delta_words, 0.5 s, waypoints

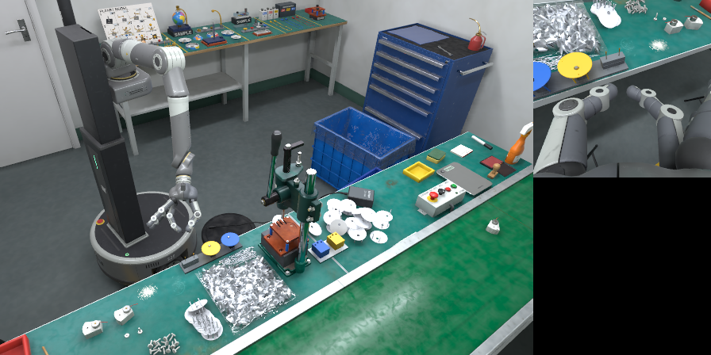R -292 1113 1093, 8 56 -82, -99 -5 -13, 14, tips 0 -20 176, 30 125 157, 0 17 178, -30 125 157. Base. Camera 1937, 2 62 79, 100 -3 0

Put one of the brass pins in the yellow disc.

R right 49 down 14 near 77 tipnear 8 cw 2 tipright 2 open 1t500500500i500501500m500501500r500501500 B500500500
